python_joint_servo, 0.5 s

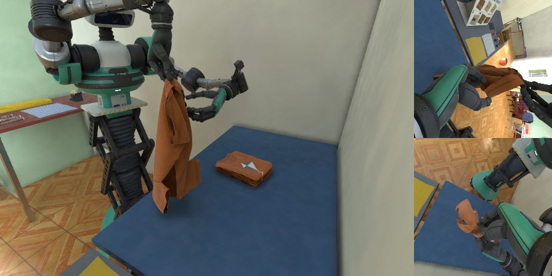R joints 118 14 -101 61 -64 100 41, 549 -59 486, 58 6 -82, -81 -7 -58, 0, tips 16 41 124, 22 53 127, 4 45 125, -12 47 122, -27 49 109. L joints 66 14 -36 44 107 -88 40, 564 12 397, -62 -78 -1, -65 50 57, 39, tips 15 -20 124, 21 -74 125, 4 -74 125, -12 -75 122, -27 -77 109. Torso joints 370. Base. Camera 1094 -450 585, -64 65 -41, 71 70 1
right.servo_j([2.068, 0.237, -1.768, 1.056, -1.110, 1.748, 0.721])
right.gripper.move(0.000)
right.move_thumb(0.016, 0.041, 0.124)
right.move_index(0.022, 0.053, 0.127)
right.move_middle(0.004, 0.045, 0.125)
right.move_ring(-0.012, 0.047, 0.122)
right.move_little(-0.027, 0.049, 0.109)
left.servo_j([1.155, 0.250, -0.627, 0.769, 1.872, -1.531, 0.703])
left.gripper.move(0.039)
left.move_thumb(0.015, -0.020, 0.124)
left.move_index(0.021, -0.074, 0.125)
left.move_middle(0.004, -0.074, 0.125)
left.move_ring(-0.012, -0.075, 0.122)
left.move_little(-0.027, -0.077, 0.109)
torso.move(0.370)
base.move(0.000, 0.000, 0.000)

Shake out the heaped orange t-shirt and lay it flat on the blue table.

right.move_thumb(0.023, 0.086, 0.095)
right.move_index(0.017, 0.023, 0.111)
right.move_middle(0.005, 0.034, 0.117)
left.servo_j([1.095, 0.265, -0.627, 0.902, 1.863, -1.484, 0.769])
